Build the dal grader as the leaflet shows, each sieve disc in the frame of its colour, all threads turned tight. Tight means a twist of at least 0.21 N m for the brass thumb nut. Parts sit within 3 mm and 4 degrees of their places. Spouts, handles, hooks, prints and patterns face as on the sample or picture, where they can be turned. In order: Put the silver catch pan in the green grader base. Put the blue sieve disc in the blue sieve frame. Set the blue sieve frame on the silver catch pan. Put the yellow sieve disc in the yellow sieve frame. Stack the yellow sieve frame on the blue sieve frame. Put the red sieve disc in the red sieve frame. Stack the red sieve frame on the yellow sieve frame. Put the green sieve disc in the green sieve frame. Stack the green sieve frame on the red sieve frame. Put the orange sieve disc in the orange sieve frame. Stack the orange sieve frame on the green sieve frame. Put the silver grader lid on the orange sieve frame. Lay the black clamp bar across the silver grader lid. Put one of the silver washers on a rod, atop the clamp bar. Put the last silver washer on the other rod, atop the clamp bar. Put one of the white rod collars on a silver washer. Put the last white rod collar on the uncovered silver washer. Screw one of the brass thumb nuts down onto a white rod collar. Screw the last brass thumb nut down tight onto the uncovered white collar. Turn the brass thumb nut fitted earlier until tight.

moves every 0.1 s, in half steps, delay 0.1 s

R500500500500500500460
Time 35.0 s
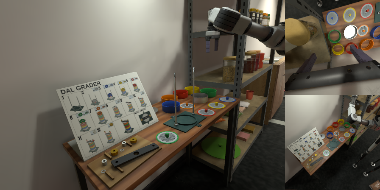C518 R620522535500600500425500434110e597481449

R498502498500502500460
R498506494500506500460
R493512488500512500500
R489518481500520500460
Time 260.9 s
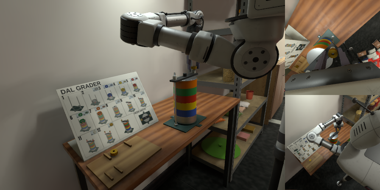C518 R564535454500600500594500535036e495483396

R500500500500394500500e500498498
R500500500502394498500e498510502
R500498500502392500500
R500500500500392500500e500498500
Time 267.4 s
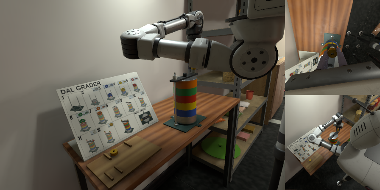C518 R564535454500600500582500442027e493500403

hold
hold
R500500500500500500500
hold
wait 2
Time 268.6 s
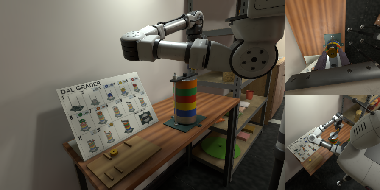C518 R564535454500600500577500436036e493500403

R500500502500456500500
R500500502500430500500e502440476
R500500500502408500500e506418466
R500500498502396502500
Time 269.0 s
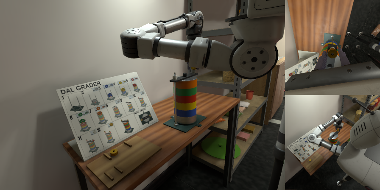C518 R564535454500600500595500470036e493489399

R500500500500394500500
R500500502500394498500
R500500500502392500500
R500500498500392500500e502492496
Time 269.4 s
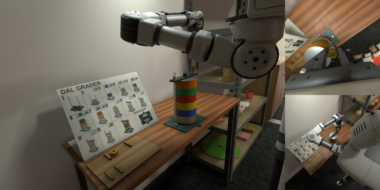C518 R564535454500600500588500547036e495482396

R500500500500394500500e500502502
R500500502500394500500e496512504
R500500500502392500500
R500500500502392500500e498502498
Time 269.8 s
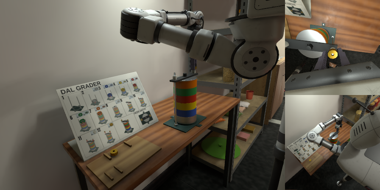C518 R564535454500600500527500596036e495482396

R500500500500394500500
R500500500500394498500e500506504
R500500500500392500500
R500500500500392500500e500502502
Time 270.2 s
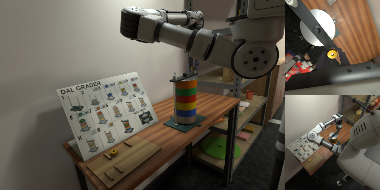C518 R564535454500600500450500586036e495482396

R500498500500394500500e500502502
R500500500500394500500e498508504
R500500500500392500500e500496498
R500500500502392500500e498502498
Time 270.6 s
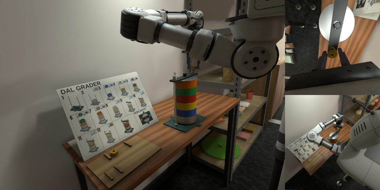C518 R564535454500600500403500524036e495482396

R500500500502394500500
R500500500500394498500e500500500
R500500500500392500500e496512504
R500502500500394500500e498508502
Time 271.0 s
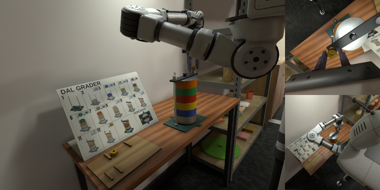C518 R564535454500600500415500447036e495483396

R500500500500394500500e500500500
R500498500500392500500e500496498
R500500500502392500500
R500500500502404500500e502488494
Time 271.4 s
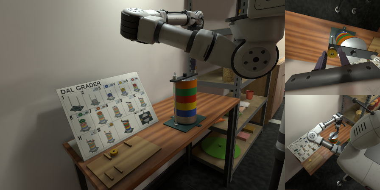C518 R564535454500600500480500402036e495481395

R500500500500422500500e498502500
R500502502500450498500
R500500500500478500500
hold
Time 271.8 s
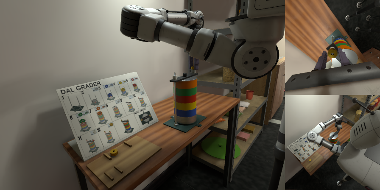C518 R564535454500600500528500404036e495480395

R500500500
hold
hold
R500500500500500500464
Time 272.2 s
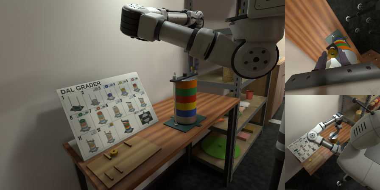C518 R564535454500600500529500404036e495480395

hold
hold
hold
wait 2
R500500500500506500500
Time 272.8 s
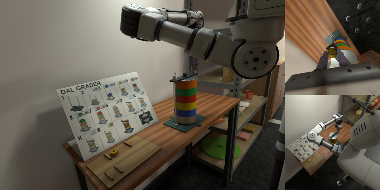C518 R564535454500600500529500404028e495480395

R500500500500530500500
R500500500500558500500
R500500500500582500500
R500500500500598500500
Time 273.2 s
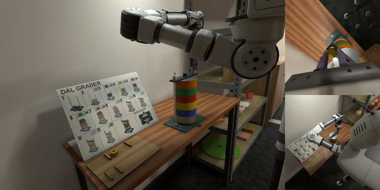C518 R564535454500600500499500400028e494486397

R500500500500606500500e495542518
R500500500498606500500e497526512
R500500498498606500500e500506504
R500500498500608500500e500510504
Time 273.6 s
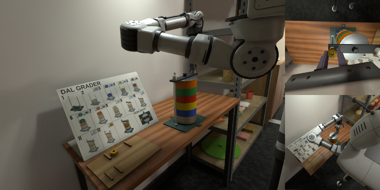C518 R564535454500600500429500430027e493492400

R500500498500608500500e502498500
R500500498498606500500e500502502
R500500498498606502500e502492500
R498500498500608502500e500500500
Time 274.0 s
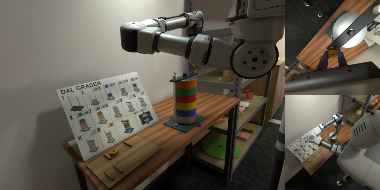C518 R564535454500600500400500502027e493492400

R498500498500608502500e500494496
R498500498498608502500e500502502
R498500498498606502500e500498500
R498500498500606502500e500500500
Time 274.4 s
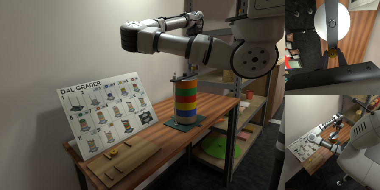C518 R564535454500600500432500574027e493493400

R498500498500606502500e500492496
R496500498500608502500e500498498
R496500500500608502500e502492498
R496500500500606502500e500500500
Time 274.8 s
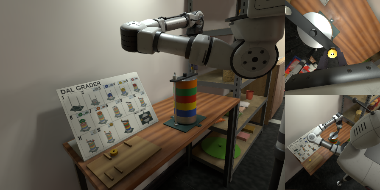C518 R564535454500600500506500600027e493492400

R496502500500606502500e500504502
R496502500500608502500e500500500
R496502500500608502500e500498498
R496502500500606502500e502494498
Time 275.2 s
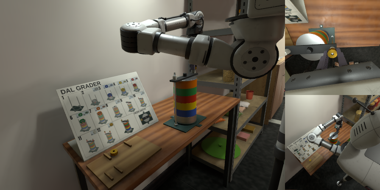C518 R564535454500600500576500565027e493493400

R498502502500606502500e502498502
R498502502500606502500e502494500
R498502502500608502500e500510506
R498502502500604502500
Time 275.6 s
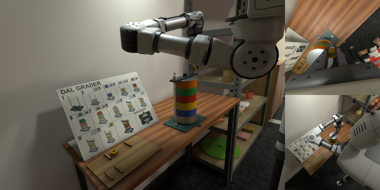C518 R564535454500600500600500491027e493493400

R498502502500588502500e499532514
R500502502500566500500
R500502502500536500500
hold
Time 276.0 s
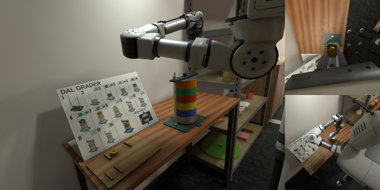C518 R564535454500600500578500437027e493499402

hold
R500502502500498500510
R500502502500498500509
hold
hold
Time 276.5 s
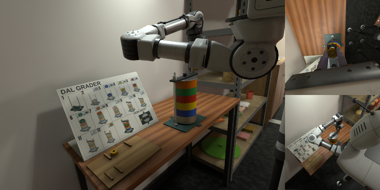C518 R564535454500600500577500436029e493499402

hold
hold
hold
R500498500500484500500
R500500500500458500500e499480492
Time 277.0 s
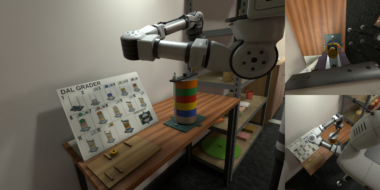C518 R564536454500600500578500437036e493499402

R500500498500430500500
R500500498500408500500e503460484
R500500500500396500500
R500498502500392500500e505454482
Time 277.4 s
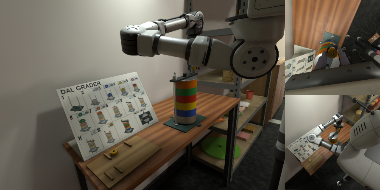C518 R564536454500600500600500499036e493491399

R500498502502392500500
R500500500502394500500e509452479
R500502498500394500500e503478490
R498500500500394500500
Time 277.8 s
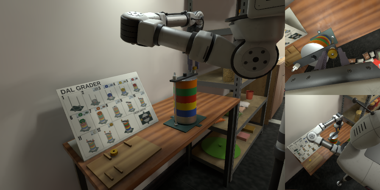C518 R564536454500600500577500564036e495483396

R500500502500394500500e500500502
R500498500500392500500
R500500500500392500500e498504500
R500500500502392500500e498506500
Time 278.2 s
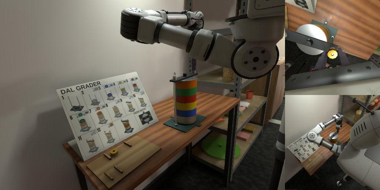C518 R564535454500600500507500600036e495482396

R500500500502394500500e496510502
R500500500500394500500
R500500500500392498500e500500500
R500500500500392500500e500500500
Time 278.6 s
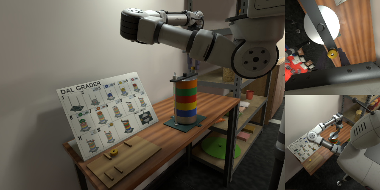C518 R564535454500600500433500575036e495482396

R500500500500394500500e500504502
R500500500500394500500e498506502
R500500500500392500500e498502500
R500500500500392500500e500500500
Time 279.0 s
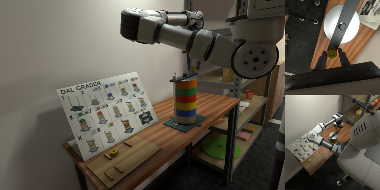C518 R564535454500600500400500504036e495483396

R500500500502394500500e500498498
R500500500502394500500e500500500
R500500500500392500500e500498500
R500500500500392498500e498508502
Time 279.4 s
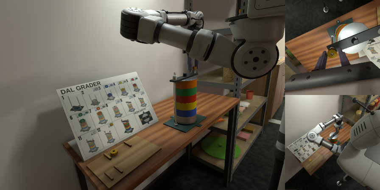C518 R564535454500600500428500431036e495482396

R500500500502394500500e500498498
R500500500500394500500
R500500500500404500500e502492496
R500500500500422500500
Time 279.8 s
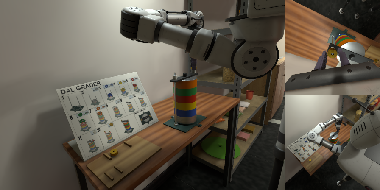C518 R564535454500600500499500400036e495481395

R500500500502450500500
R500500500502478500500
hold
hold
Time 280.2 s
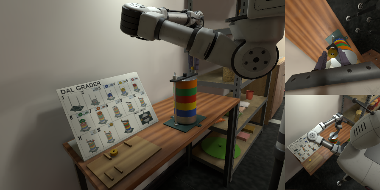C518 R564535454500600500529501404036e496479395

R500500500500500500464
hold
hold
hold
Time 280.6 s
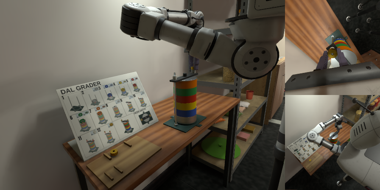C518 R564535454500600500529500404029e496479395

hold
R500500500500518500500
R500500500498544500500
R500500500498570500500
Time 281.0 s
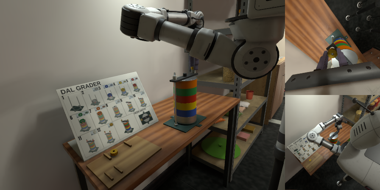C518 R564535454500600500514500401028e495482395

R500500500500590500500
R500500500500602500500
R500500500500606500500
R500500500500608500500e497522508
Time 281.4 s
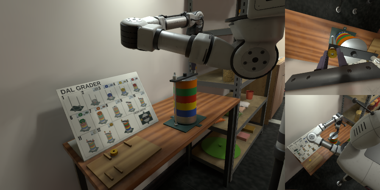C518 R564535454500600500445500417027e493492400

R500500500498608500500e500500502
R500500498498606500500e500496498
R500500498500606500500e502498500
R500500498500608500500e500508504
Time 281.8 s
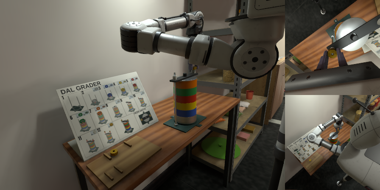C518 R564535454500600500402500482027e493492400

R498500498500608502500e500500500
R498500498500608502500e500500500
R498500498498606502500e502490498
R498500498498606502500e502496502
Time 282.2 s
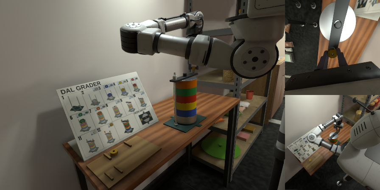C518 R564535454500600500419500558027e493493400

R498500498500606502500e502494498
R498500498500608502500e500504502
R498500498500608502500e500500500
R498500500500608502500e500502502
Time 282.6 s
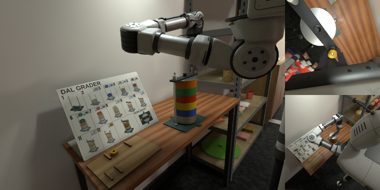C518 R564536454500600500495500600027e493493400

R498500500500606502500e500492496
R498502500500606502500e500496498
R498502500500606502500e500500500
R498502500498608500500e498504500
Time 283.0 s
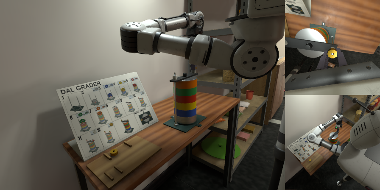C518 R564536454500600500561500580027e493493400

R498502500498608500500e500496498
R498502500500608502500e500496498
R498502500500606502500e500508504
R498502500500606502500e500500500
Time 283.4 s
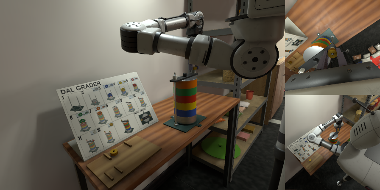C518 R564536454500600500599500512027e493494400

R498502500500608502500e500506504
R498502500500596502500
R498502500500578502500e501524512
R500502500500552500500
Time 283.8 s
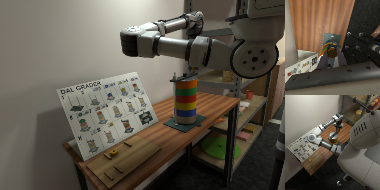C518 R564536454500600500583500444027e493497401

hold
hold
R500502500500500500515
hold
hold
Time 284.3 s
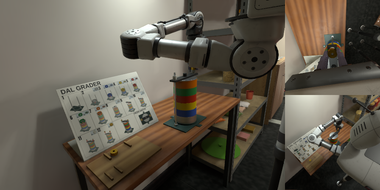C518 R564536454500600500577500436027e493498402

hold
R500500500
hold
hold
R500500500500484500500
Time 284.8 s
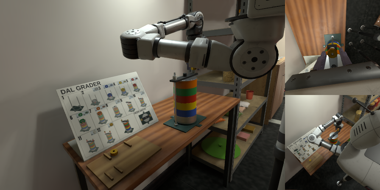C518 R564536454500600500577500437042e493498402

R500500500500460500500
R500500500500434500500e501470488
R500500500500412500500
R500498500500402500500e505458486
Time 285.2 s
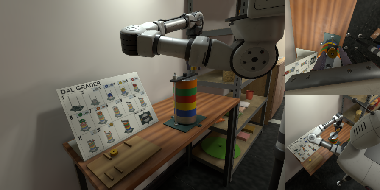C518 R564536454500600500597500478042e493493400

R500500500500400500500
R500500502500398500500e507454482
R500500502502398500500
R500500500502400500500e503482492
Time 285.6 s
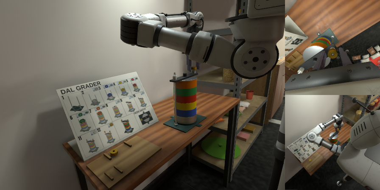C518 R564536454500600500586500551042e495484396

R500500500500400500500
R500500500500398500500e502492498
R500500500500398500500e500500500
R500500500500410500500
